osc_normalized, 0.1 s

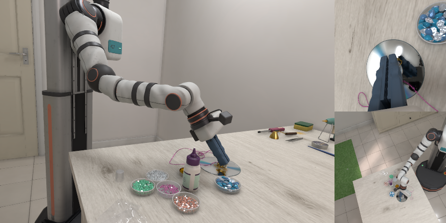R 609 -262 27, 59 -2 -81, -31 -93 -21, 2. Camera 583 -837 268, -24 95 -21, 96 26 8

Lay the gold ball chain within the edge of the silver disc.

[0.003, 0.003, 0.003, -0.006, -0.010, 0.001, 0.63]
